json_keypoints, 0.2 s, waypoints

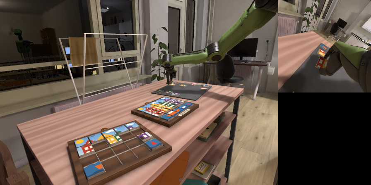R 361 -672 65, -1 -20 -98, -57 -80 17, 25, tips 15 19 124, 15 73 125, 7 44 63, -10 42 56. Base. Camera 638 486 335, -3 -96 -29, -100 5 -5
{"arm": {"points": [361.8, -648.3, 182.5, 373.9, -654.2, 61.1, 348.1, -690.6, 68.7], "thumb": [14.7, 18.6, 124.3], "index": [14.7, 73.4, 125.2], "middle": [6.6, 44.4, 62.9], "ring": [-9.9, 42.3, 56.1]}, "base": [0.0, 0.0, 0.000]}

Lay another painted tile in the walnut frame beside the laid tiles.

{"arm": {"points": [361.1, -648.3, 182.7, 369.3, -660.5, 62.6, 352.0, -684.9, 67.7], "thumb": [15.8, 29.4, 123.2], "index": [16.1, 61.5, 123.1], "middle": [6.6, 44.4, 62.8], "ring": [-9.9, 42.4, 56.0]}, "base": [0.0, 0.0, 0.109]}
